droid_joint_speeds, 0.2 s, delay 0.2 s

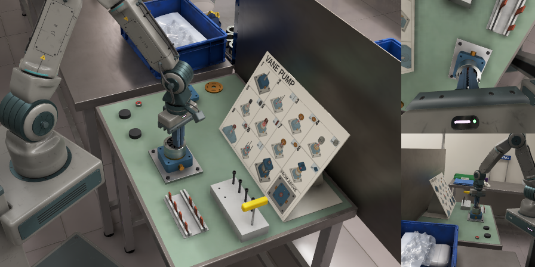R joints -2 29 -47 128 35 37 23, 364 -236 97, 0 0 -100, -100 7 0, 3. Torso joints 510. Base. Camera -439 -954 1047, 60 47 -65, 63 -78 1

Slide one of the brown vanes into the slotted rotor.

[0.00, 0.00, 0.00, 0.00, 0.00, -0.01, -0.01, 0.84, 0.000, 0.000, 0.000, 0.00]
